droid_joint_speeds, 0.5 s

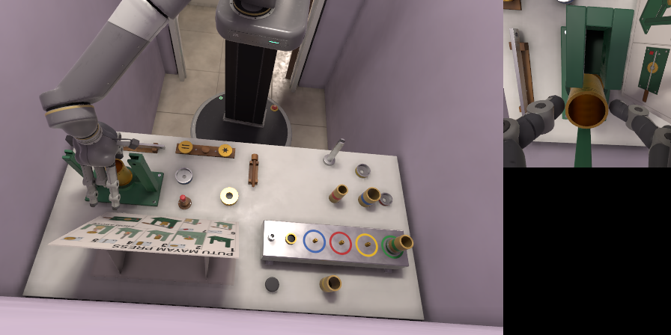R joints 8 51 -29 79 9 66 -68, 647 -286 966, 0 0 -100, 99 12 0, 55, tips 0 -40 175, 30 113 166, 0 38 178, -30 108 170. Torso joints 829. Base. Camera 951 95 1771, -43 0 -90, -17 98 8

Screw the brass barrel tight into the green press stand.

[0.11, -0.04, 0.18, 0.00, -0.16, -0.05, -0.59, 0.79, 0.000, 0.015, -0.002, 0.000, 0.017, -0.015, 0.000, -0.022, -0.003, 0.000, 0.011, -0.010, 0.000, 0.000, 0.000, 0.000]
